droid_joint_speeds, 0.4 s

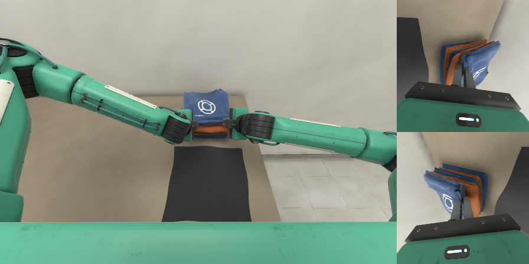R joints 63 48 -82 127 -153 64 -11, 567 -114 912, 67 30 -67, -71 -1 -71, 6. L joints 97 24 -120 121 31 -68 27, 564 28 908, 70 -18 -69, 71 1 71, 7. Torso joints 623. Base. Head 0 52. Camera 130 -1 1407, 61 0 -79, 0 -100 0

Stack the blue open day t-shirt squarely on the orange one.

[0.01, 0.00, 0.01, 0.00, 0.02, 0.00, -0.01, 0.86, 0.01, 0.00, 0.00, 0.00, 0.01, 0.01, -0.01, 0.71, 0.000, 0.000, 0.000, 0.000, 0.00, 0.00]
